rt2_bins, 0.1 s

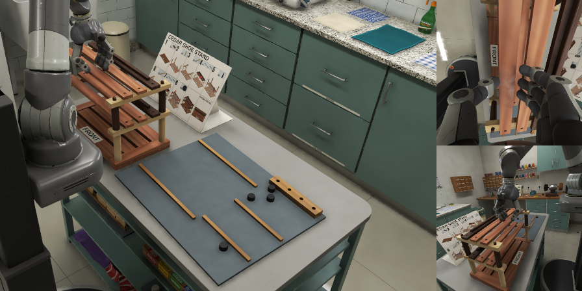R 424 420 327, 15 1 -99, 99 -1 15, 37, tips 0 -32 176, 30 28 178, 0 28 178, -30 28 178. Base. Camera -329 -988 1131, 57 57 -59, 74 -67 8

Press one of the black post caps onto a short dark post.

0 128 125 131 128 128 128 190 128 128 128 128 128 128 128 128 128 128 129 128 128 128 128
